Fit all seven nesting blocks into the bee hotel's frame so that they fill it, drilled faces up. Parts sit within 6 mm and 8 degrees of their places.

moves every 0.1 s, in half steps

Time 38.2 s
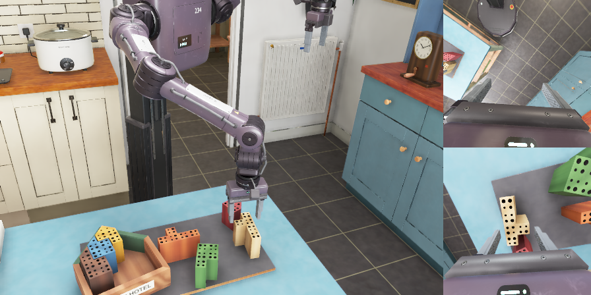C530 R523691479500600500403500477073e458588495 L587596603500600500562500578110e551521670

hold
hold
R499510502
R497520501
R497528501
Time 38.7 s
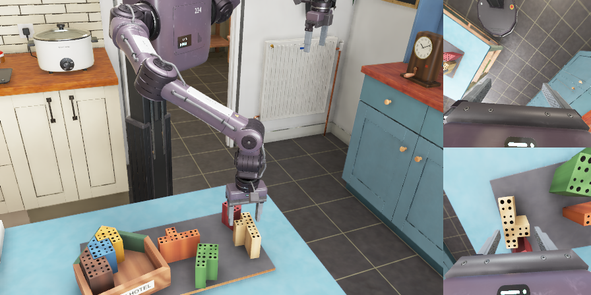C530 R522694479500600500403500477073e458589496 L587596603500600500562500578110e551521670

R497530501500498500474
R497520501
R497508501
hold
hold
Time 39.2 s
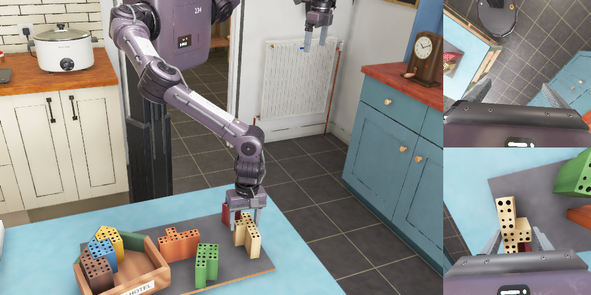C530 R522699479500600500403500476059e460592498 L587596603500600500562500578110e551521670

hold
R497498501
hold
hold
R497486501
R497468501
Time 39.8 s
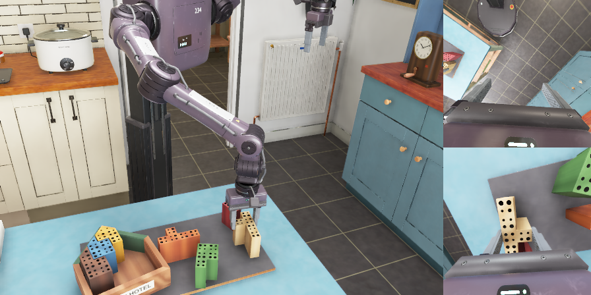C530 R522697479500600500403500476057e460591498 L587596603500600500562500578110e551521670

R499438502
R495412502500502500500
R488400496500508500500
R474406489500514500500
R448432473502524501500e456458480
